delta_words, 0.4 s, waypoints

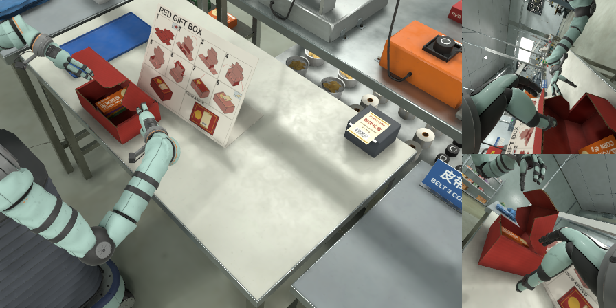R -273 974 892, -31 78 54, -19 -61 77, 81, tips 12 -10 103, 17 88 105, 3 89 105. L -431 841 963, 57 82 7, -68 43 60, 58, tips 12 -4 104, 17 -74 105, 3 -74 105. Base. Camera 1870, -1 78 62, 100 1 0

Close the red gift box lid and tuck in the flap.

R right 10 down 3 away 10 tipnear 8 cw 6 tipleft 14t500500500i500502499m500500500 L right 15 up 11 near 5 tipnear 6 ccw 9 tipleft 5t500500500i500500500m500500500 B500500500
